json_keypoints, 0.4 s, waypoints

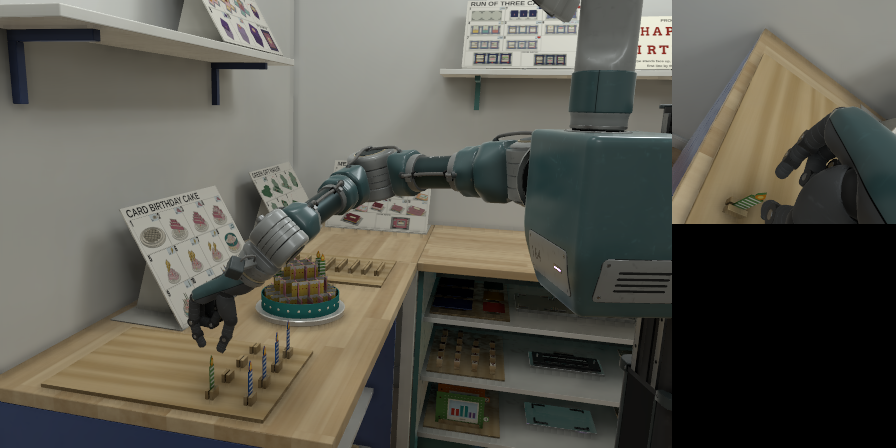R 589 -166 108, 7 -2 -100, 93 -36 7, 11, tips 15 28 125, 15 65 125, 6 44 74, -10 41 66, -22 39 59. Base. Camera 395 751 504, -1 -98 -20, -100 1 2
{"arm": {"points": [580.8, -163.6, 227.7, 574.4, -160.4, 107.0, 603.1, -171.5, 109.1], "thumb": [14.6, 28.3, 124.7], "index": [15.4, 64.5, 125.3], "middle": [5.8, 44.0, 74.3], "ring": [-9.5, 40.5, 66.1], "little": [-21.7, 38.9, 59.1]}, "base": [0.0, 0.0, 0.000]}

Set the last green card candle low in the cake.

{"arm": {"points": [579.9, -162.0, 201.9, 578.5, -160.7, 81.5, 597.2, -167.7, 82.9], "thumb": [14.7, 38.9, 124.7], "index": [15.5, 56.3, 125.4], "middle": [5.7, 43.7, 74.2], "ring": [-9.5, 40.5, 66.2], "little": [-21.6, 39.0, 59.1]}, "base": [-0.1, -0.1, 0.000]}
